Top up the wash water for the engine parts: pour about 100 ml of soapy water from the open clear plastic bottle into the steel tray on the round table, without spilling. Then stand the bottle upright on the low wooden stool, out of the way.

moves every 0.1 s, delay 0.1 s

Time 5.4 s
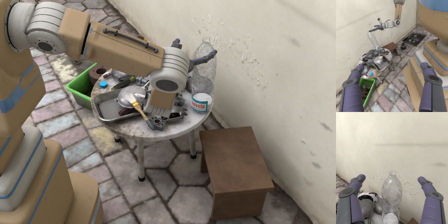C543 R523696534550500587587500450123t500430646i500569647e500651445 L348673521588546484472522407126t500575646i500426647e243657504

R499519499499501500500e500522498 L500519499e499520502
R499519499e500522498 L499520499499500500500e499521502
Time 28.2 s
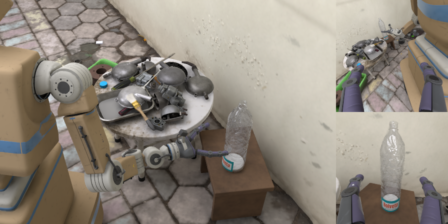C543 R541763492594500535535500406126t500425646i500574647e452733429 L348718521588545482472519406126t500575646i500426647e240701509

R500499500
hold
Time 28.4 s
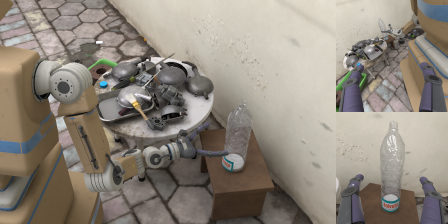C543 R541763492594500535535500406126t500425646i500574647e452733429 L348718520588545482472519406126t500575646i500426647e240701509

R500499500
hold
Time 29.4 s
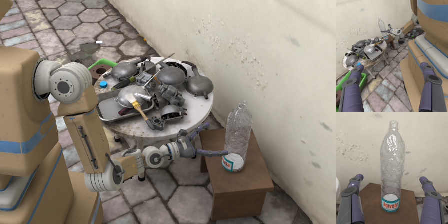C543 R541764492594500535535500406126t500425646i500574647e452734429 L348718521588545482472518406126t500575646i500426647e240701509

hold
hold
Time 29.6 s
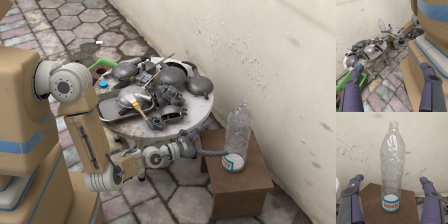C543 R541764492594500535535500406126t500425646i500574647e452734429 L348718521588545482472518406126t500575646i500426647e240701509

hold
hold
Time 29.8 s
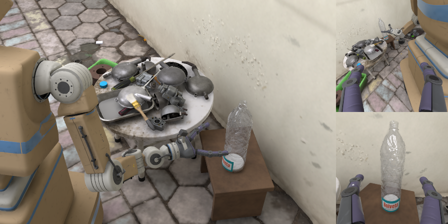C543 R541764492594500535535500406126t500425646i500574647e452734429 L348718521588545482472518406126t500575646i500426647e240701509

hold
hold
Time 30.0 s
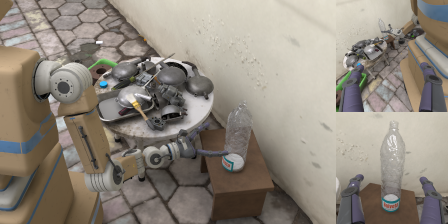C543 R541764492594500535535500406126t500425646i500574647e452734429 L348718521588545482472518406126t500575646i500426647e240701509

hold
hold
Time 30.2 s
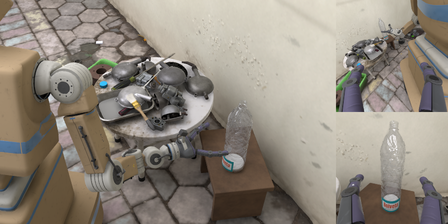C543 R541764492594500535535500406126t500425646i500574647e452734429 L348718521588545482472518406126t500575646i500426647e240701509

hold
hold
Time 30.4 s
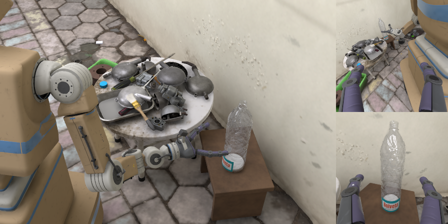C543 R541764492594500535535500406126t500425646i500574647e452734429 L348718521588545482472518406126t500575646i500426647e240701509

hold
hold
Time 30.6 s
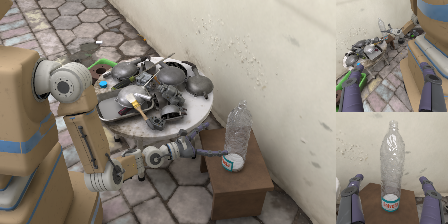C543 R541764492594500535535500406126t500425646i500574647e452734429 L348718521588545482472518406126t500575646i500426647e240701509

hold
hold
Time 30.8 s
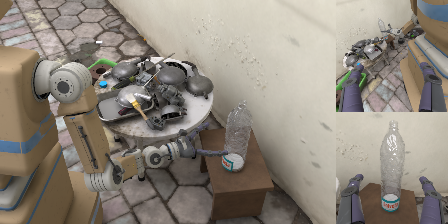C543 R541764492594500535535500406126t500425646i500574647e452734429 L348718521588545482472518406126t500575646i500426647e240701509

done
